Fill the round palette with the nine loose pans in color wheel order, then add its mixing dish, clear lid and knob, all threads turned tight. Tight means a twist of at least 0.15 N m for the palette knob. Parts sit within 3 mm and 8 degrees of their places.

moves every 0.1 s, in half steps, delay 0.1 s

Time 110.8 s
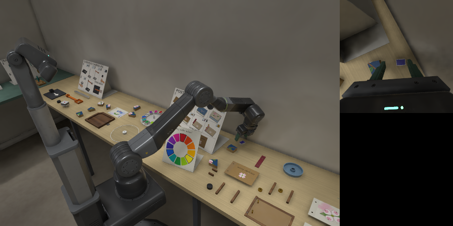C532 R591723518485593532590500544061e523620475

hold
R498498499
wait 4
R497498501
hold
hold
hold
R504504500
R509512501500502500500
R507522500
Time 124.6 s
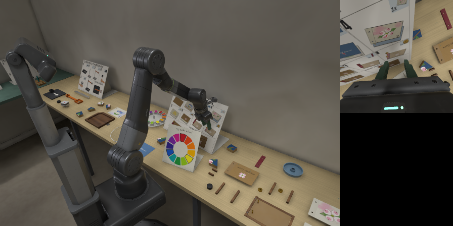C532 R542697515524596513546500411043e474576470

R583498424499510502500
R584498427500508500500
R585498428498508499500
R586498430497508501500
R588498432499508502500
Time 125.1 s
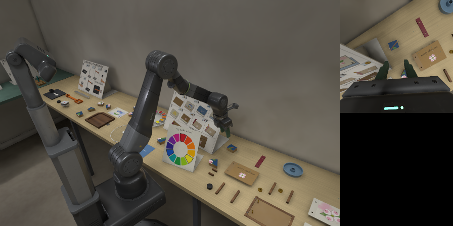C532 R565697496523597510539500408043e487580464

R588500432500510500500
R589498434498510499500
R589498437497508501500
R591498438499508502500
R593498442499508502500
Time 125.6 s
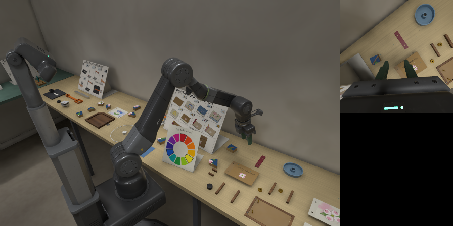C532 R590697478523597507532500405043e502587458

R595498447500508500500
R598498454500508500500
R601498460500510500500
R605500470500510500500
R605510477498508499500
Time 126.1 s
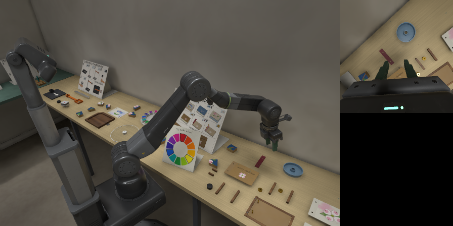C532 R616697465521598506524500403043e519602454

R602526482497508501500
R587550487500508500500
R567574489500508500500
R545584492500508500500
R523580497500508500500
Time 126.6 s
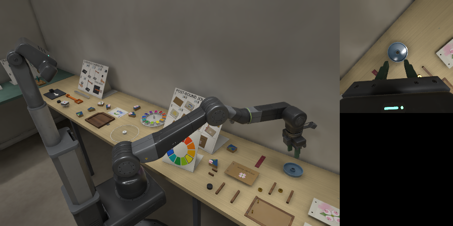C532 R641708460520598503517500401043e538634453

R510562499
R503540499499504497500
R498524499
hold
hold
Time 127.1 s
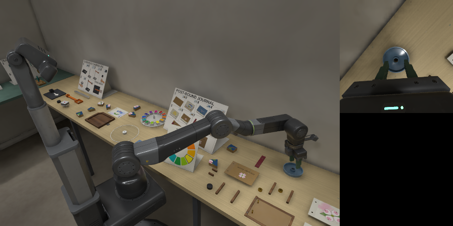C532 R645723459520598502512500401043e542648454

hold
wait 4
R495496501
hold
hold
hold
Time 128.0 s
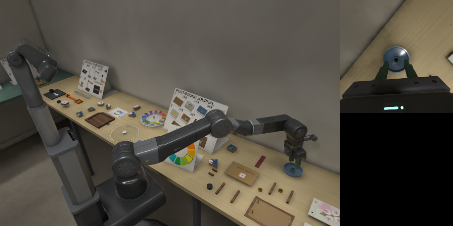C532 R644723459520598502512500401043e542647454

R498520503
R498540503
R499544502
R499532502
R497520501
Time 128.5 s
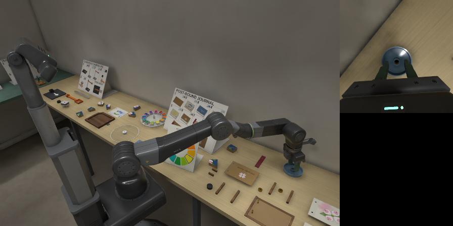C532 R645730460520598502512500401043e542652454

R497512501
R497504501
hold
hold
R496498500500500500460
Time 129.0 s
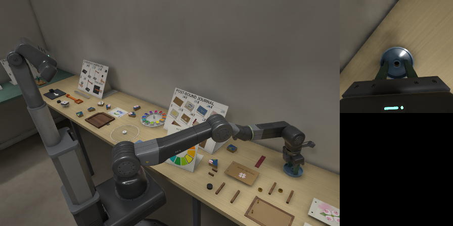C532 R645733460520598502512500401043e543654454

R496498500500500500460
R498496499500500500460
hold
R497498501500500500470
hold
R496496500
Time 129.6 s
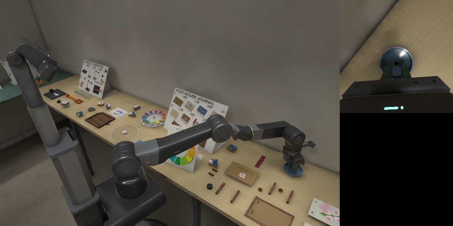C532 R645733460520598502512500401022e543654454

R496476500
R496448500
R495412501
R488392500
R478384498
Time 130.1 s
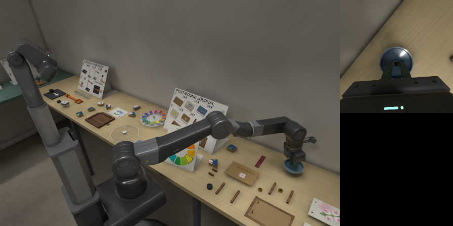C532 R644724460520598502512500401022e542648454

R467388497
R448398494
R427414493
R407440491
R393466492
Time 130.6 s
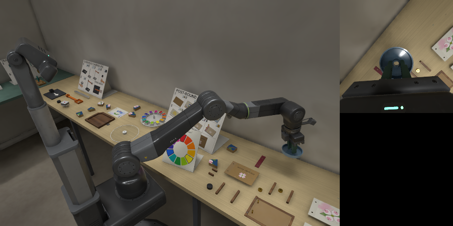C532 R634697459520598502512500401022e531619452

R385486496
R382494502
R384498514
R386498530
R391498542
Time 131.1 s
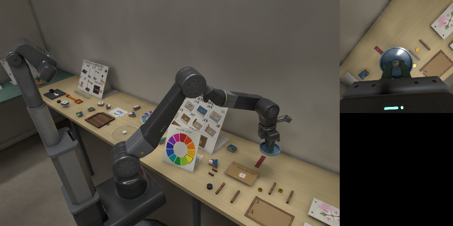C532 R605692459520598502512500401022e510592451

R394498548
R397498555
R400498561
R403498565
R406498567
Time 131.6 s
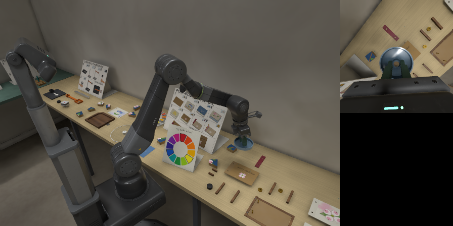C532 R577692472520598502512499401022e492580455

R408498571
R412498573
R412498576
R414498577
R416498578
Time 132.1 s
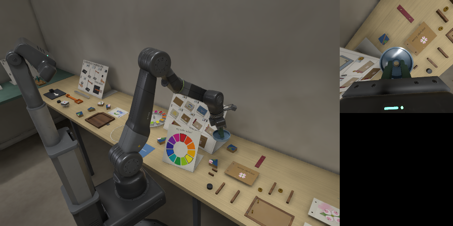C532 R553692491520598502512499401022e478574461

R418498579
R418498582
R418498582
R420498583
R422498584
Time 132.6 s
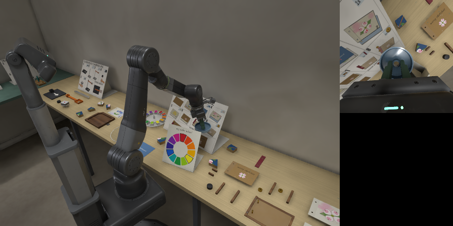C532 R531692513520598502512499401022e467573468

R423498585
R423498585
R425498586
R425498586
R425498586
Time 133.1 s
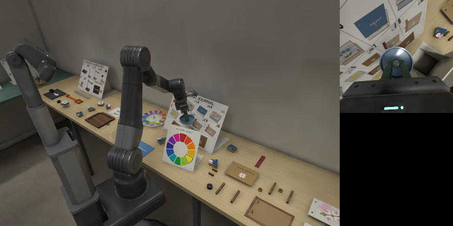C532 R510692535520598502512499401022e458575477

R425500586
R428498585
R428498585
R427498587
R427498587
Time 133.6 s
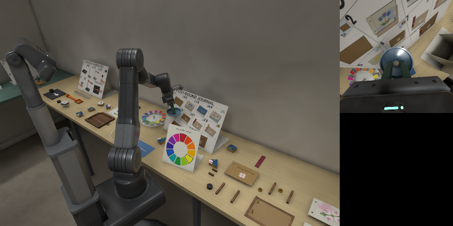C532 R490692559520598502512499401022e450580489

R428498585
R428498585
R428498585
R426500584
R429512583
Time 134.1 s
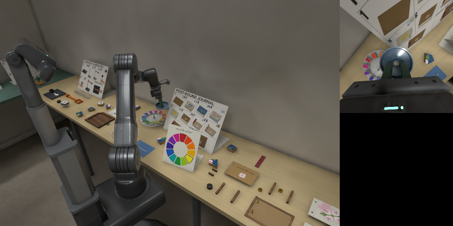C532 R471692583520598501512499401022e441590503

R432530578
R444558566
R457578549
R475584529
R487574513
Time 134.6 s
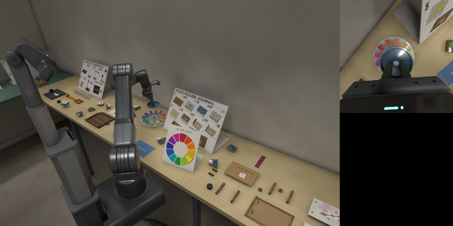C532 R454704602520598501512499401022e432607518

R495554504
R498532499
R499514497
hold
hold
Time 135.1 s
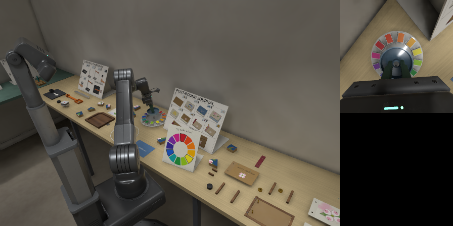C532 R453717604520598502512500401022e431615523

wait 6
R500498496
hold
R502496497
hold
hold
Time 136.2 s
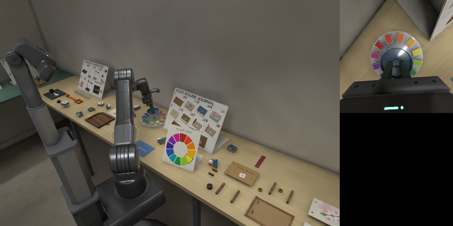C532 R453717604520598502512499401022e431615522

R499498497
R499500497
R501504498
R501508498
R501508498
R499508497
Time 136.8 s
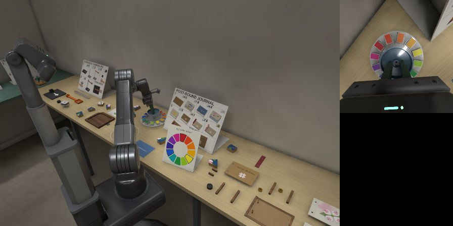C532 R453719604520598502512499401022e432615523

R499508497
R499508497
R499508497502500501500
R499508497
R499510497
